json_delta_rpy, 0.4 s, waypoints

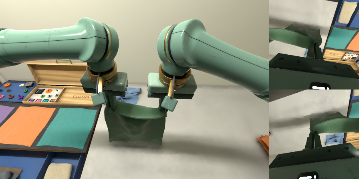R 386 -22 1157, 10 1 -100, -14 99 0, 4. L 367 144 1154, 8 1 -100, -5 100 0, 4. Base. Head 11 43. Camera 121 17 1467, 72 15 -68, 20 -98 0

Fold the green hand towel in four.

{"right": {"position": {"x": -37.6, "y": -50.1, "z": 20.6}, "rotation": {"roll": -0.1, "pitch": 0.5, "yaw": -0.1}, "grip": 0.03}, "left": {"position": {"x": -41.3, "y": -49.6, "z": 20.5}, "rotation": {"roll": 0.0, "pitch": 0.3, "yaw": 4.1}, "grip": 0.02}, "base": {"forward": 0.2, "left": 0.0, "turn_left": 0.0}}
